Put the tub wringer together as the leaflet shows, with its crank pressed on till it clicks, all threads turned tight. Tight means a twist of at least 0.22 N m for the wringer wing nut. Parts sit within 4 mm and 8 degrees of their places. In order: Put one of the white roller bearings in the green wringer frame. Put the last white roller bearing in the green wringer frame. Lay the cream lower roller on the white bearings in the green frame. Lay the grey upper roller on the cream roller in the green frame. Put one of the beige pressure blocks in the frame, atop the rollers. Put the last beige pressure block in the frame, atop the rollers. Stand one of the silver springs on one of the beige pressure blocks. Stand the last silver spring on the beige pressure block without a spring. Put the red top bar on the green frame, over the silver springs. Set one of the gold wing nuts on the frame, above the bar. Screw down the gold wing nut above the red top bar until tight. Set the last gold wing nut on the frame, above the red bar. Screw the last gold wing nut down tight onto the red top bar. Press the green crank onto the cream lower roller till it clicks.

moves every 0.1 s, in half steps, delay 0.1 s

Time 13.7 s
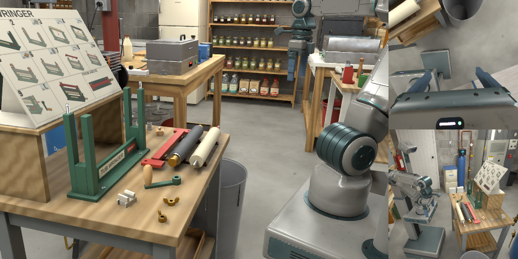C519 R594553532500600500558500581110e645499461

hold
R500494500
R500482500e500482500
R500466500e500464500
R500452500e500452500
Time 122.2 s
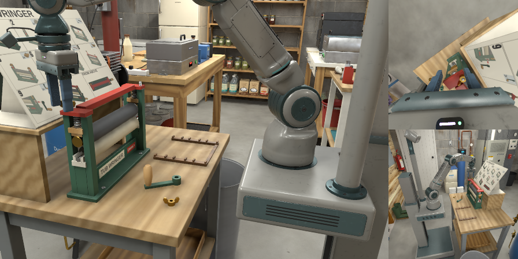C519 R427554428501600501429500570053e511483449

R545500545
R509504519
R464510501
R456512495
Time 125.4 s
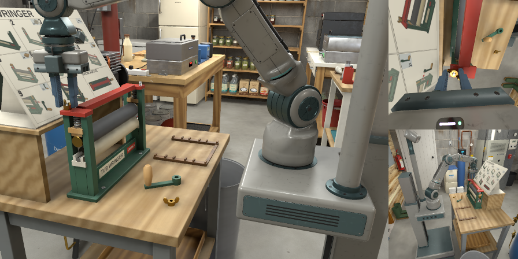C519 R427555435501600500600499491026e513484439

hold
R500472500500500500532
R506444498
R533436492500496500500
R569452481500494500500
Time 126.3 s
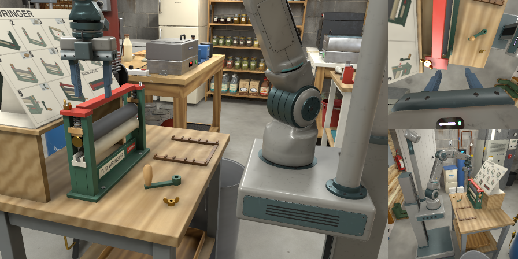C519 R451550427500600500600500499058e536470442

R628558473500486500500
R625566479500486500500
R616578494500488498500
R605592509500492498500
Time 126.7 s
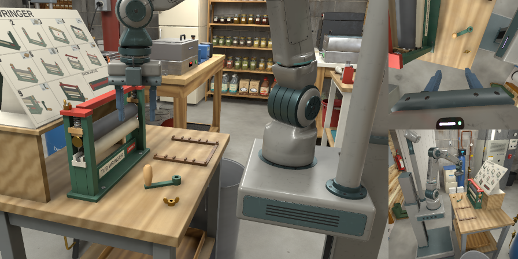C519 R476563423499600500600500508058e551464448

R579612517500494498500
R555626516500494500500
R531628510500494500500
R516618505
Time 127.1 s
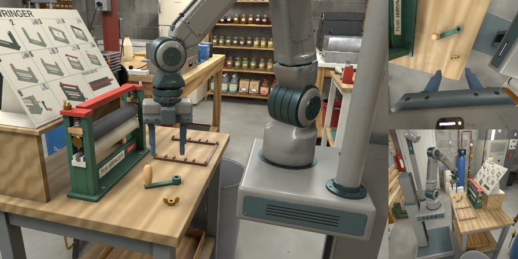C519 R489584425500600500599500512058e551464447

R506594504
R502566502
R500534502
hold
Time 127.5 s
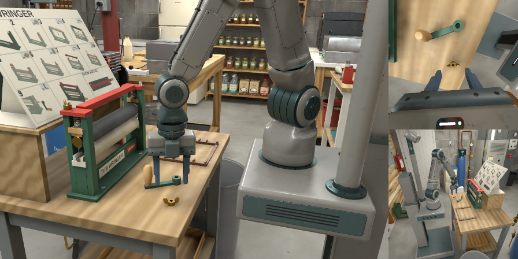C519 R490602426500600500599500513058e538470438

R500500500500498500500
hold
R500504500
R500524500
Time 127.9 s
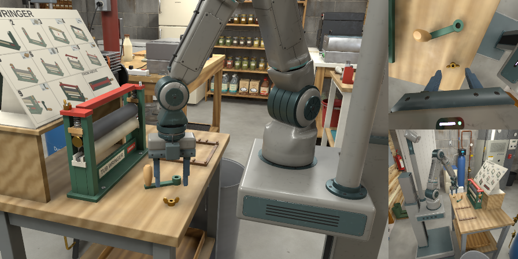C519 R490602426500600500599500514058e537470438

R500548498498498500500
R498560498
R498556500
R500534500500500500500
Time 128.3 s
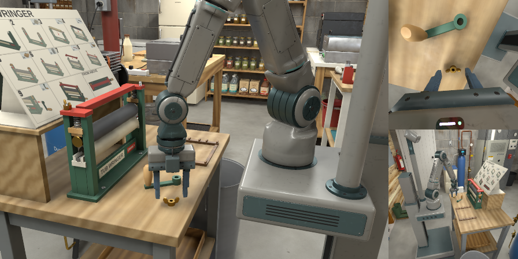C519 R490611426500600500599500515058e531474436

hold
hold
R500498500500500500479
hold
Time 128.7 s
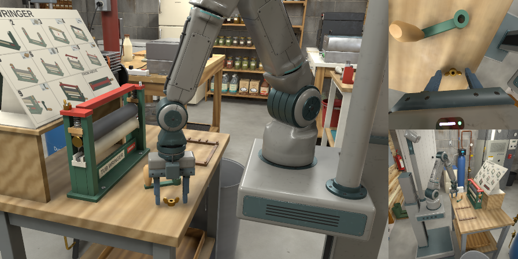C519 R490614426500600500599500515053e527476434

hold
hold
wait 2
R500474500500498500500
R498444504500494500500
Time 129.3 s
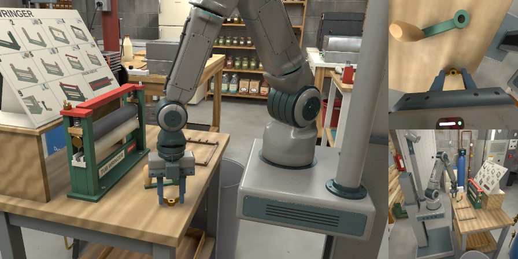C519 R490613426500600500599500515041e528475435

R490420527500478500500
R480412554500458500500
R467412578500440500500
R463416595500428500500
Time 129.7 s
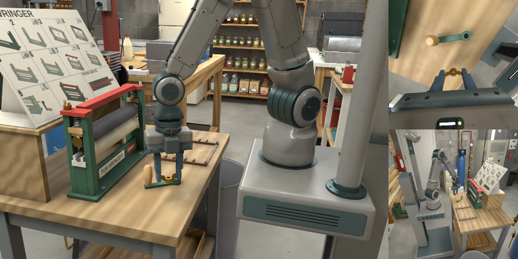C519 R487598432500600499594500535041e537469442

R459420603502422500500
R459420605502420500500
R459420603502420500500
R457420603500420500500
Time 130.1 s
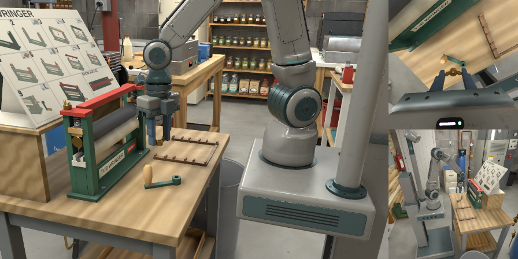C519 R478579456500600500557500582041e546465456

R457422605500420500500
R459422605500420500500
R459422603502420500500
R457420603502420500500
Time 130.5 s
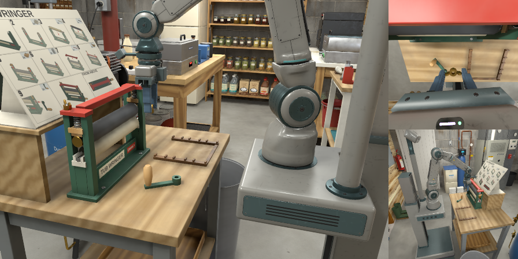C519 R471565474501600499512501599041e547464461

R457420603502420500500
R459424603500420500500
R463432597500422500500
R466448587502426500500
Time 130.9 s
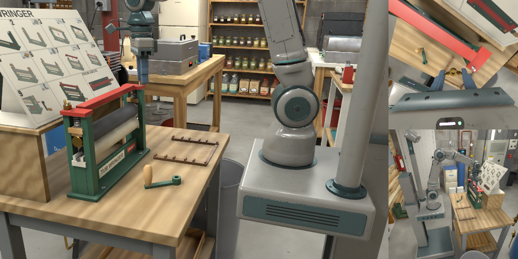C519 R462548498501600499451501587041e541466467

R476486560502444502500e467512514
R486522531500466500500
R495528508500484500500
hold
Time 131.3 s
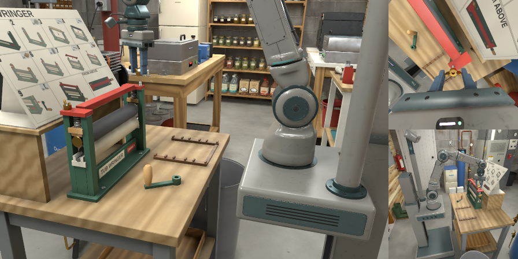C519 R459548506501600500429501570041e535468469

hold
hold
R500502500
R502504502500502500500
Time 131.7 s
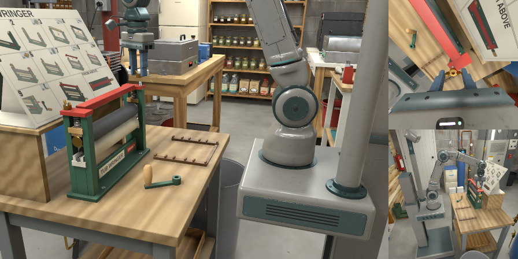C519 R459548506501600500429500570041e536468469

R502508502
R502512500500502500500
R504512500500502500500
R502512500
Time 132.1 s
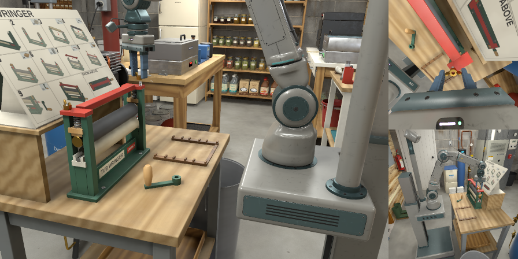C519 R459551506501600500430501571041e535468469

R502512502
R500512500
R500512500
R500514500
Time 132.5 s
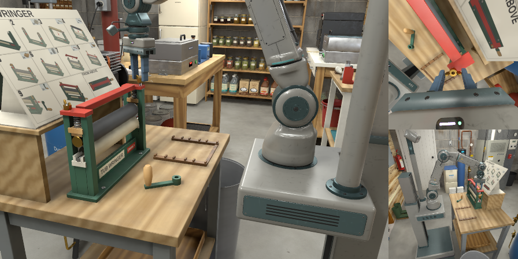C519 R459552506501600500430500571041e535469469

R500512500
R498506500
hold
hold
R498500502
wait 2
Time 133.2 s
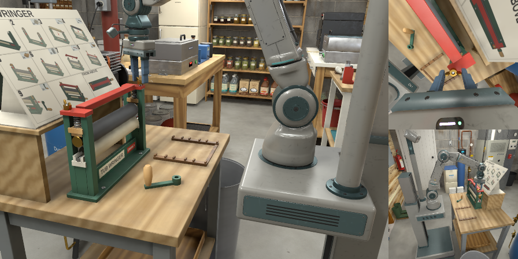C519 R460554506501600500430501571041e535469470

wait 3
R498500502502502500513
hold
R498500500500500500500
hold
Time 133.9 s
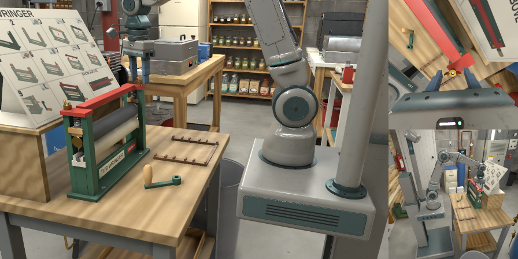C519 R459554506501600501430500572054e535469470

R509496507
R520492525
R539490517
R557494488
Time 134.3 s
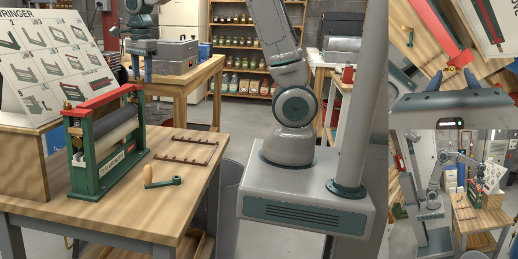C519 R463553509501600501430500572054e537468470

R555496452
R531498434
R494502436500500500500
R458502447
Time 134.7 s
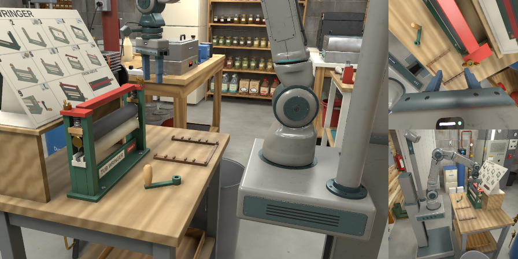C519 R470552500501600501430500571054e546465467

R440502474
R438502508
R465502545
R501500566
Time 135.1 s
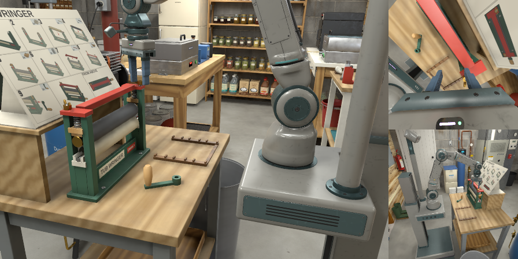C519 R459553498501600501430501572053e537468467

R536500558
R563500534
R562500496
R539498457
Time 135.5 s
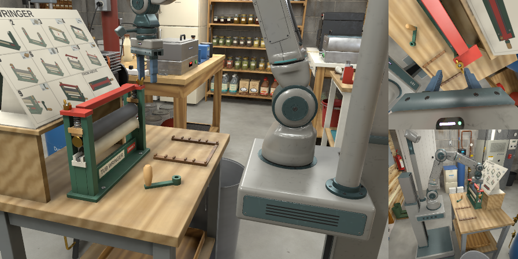C519 R467553506500600500430500572054e541466469

R502500440
R468500438
R443502464
R436502498
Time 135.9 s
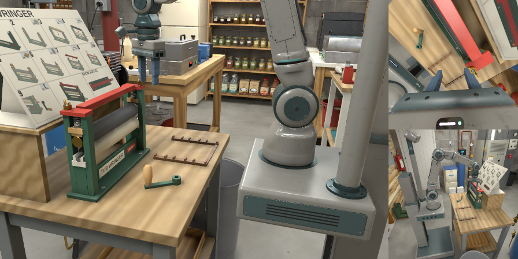C519 R466553496501600501430500572054e545465466

R456502537
R492500563
R530500562
R557500540
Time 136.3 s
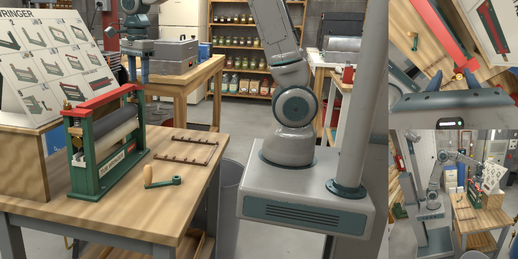C519 R461553504501600500430500571054e538468469

R563498506
R548498467
R512500443
R475502436
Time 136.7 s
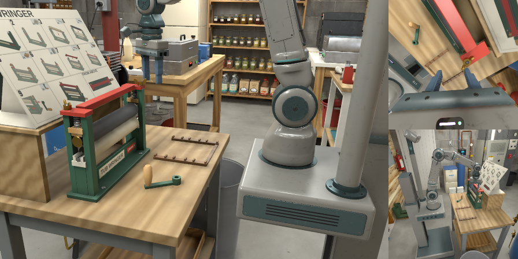C519 R470553500500600501430500572054e546465467

R447502456
R435502489
R452500527
R482500557
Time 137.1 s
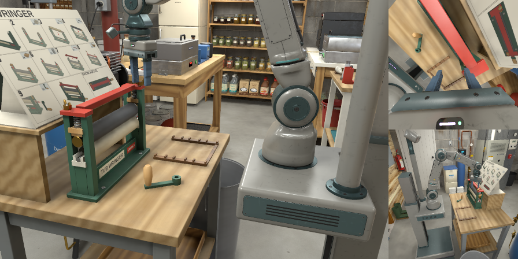C519 R460553497501600501430500572053e538467468

R520500561
R552500549
R563500514
R552500474
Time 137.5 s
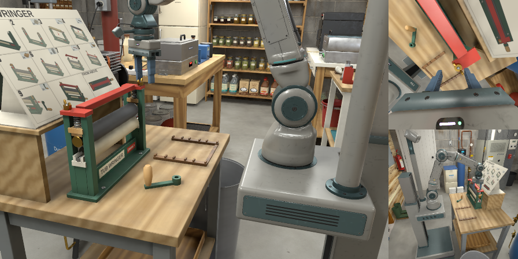C519 R467553506500600500430500572054e542466469

R520500444
R483500435
R454500451
R434502481
